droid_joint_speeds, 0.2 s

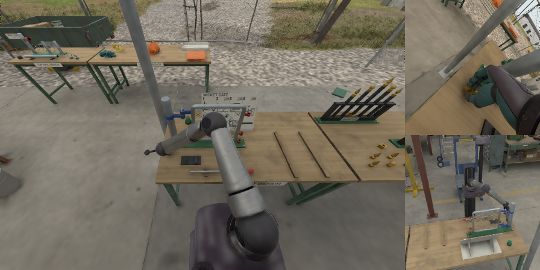R joints -19 74 41 80 70 -48 -79, 539 393 799, 2 -6 -100, 97 22 0, 15, tips 15 31 125, 24 60 126, 6 61 126, -10 40 61, -21 39 55. Torso joints 730. Base. Head 0 50. Camera 20 156 1611, 64 0 -77, 0 -100 0

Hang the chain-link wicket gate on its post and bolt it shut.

[0.16, -0.44, 0.14, 0.41, 0.23, -0.12, -0.03, 1.00, 0.000, 0.000, 0.000, 0.000, 0.000, 0.000, 0.000, 0.000, 0.000, 0.000, 0.000, -0.009, 0.000, 0.000, 0.000, 0.001, 0.000, 0.000, 0.00, 0.00, 0.00]
